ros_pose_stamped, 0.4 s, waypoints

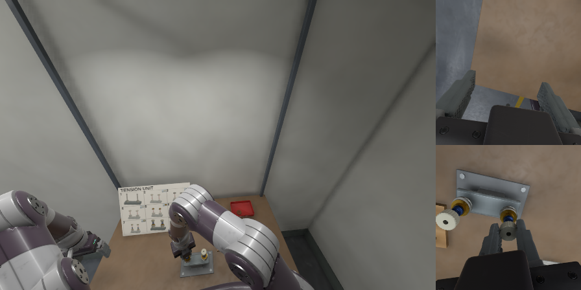R 340 65 143, 0 0 -100, -27 96 0, 25. L 380 429 237, 0 0 -100, 0 -100 0, 94. Base. Camera 30 -18 959, 81 -19 -56, -23 -97 0
right_pose: {position: {x: 0.3400, y: 0.0646, z: 0.1429}, orientation: {x: -0.137, y: 0.991, z: -0.001, w: 0.000}}
right_gripper: {position: 0.0246}
left_pose: {position: {x: 0.3804, y: 0.4289, z: 0.2373}, orientation: {x: 1.000, y: 0.000, z: -0.001, w: 0.001}}
left_gripper: {position: 0.0940}
base: {forward: 0.0000, left: 0.0000, turn_left: 0.000}

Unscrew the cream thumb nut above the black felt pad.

right_pose: {position: {x: 0.3388, y: 0.0649, z: 0.1421}, orientation: {x: -0.232, y: 0.973, z: -0.001, w: 0.000}}
right_gripper: {position: 0.0163}
left_pose: {position: {x: 0.3802, y: 0.4291, z: 0.2373}, orientation: {x: 1.000, y: 0.000, z: -0.001, w: 0.001}}
base: {forward: -0.0001, left: 0.0000, turn_left: 0.000}
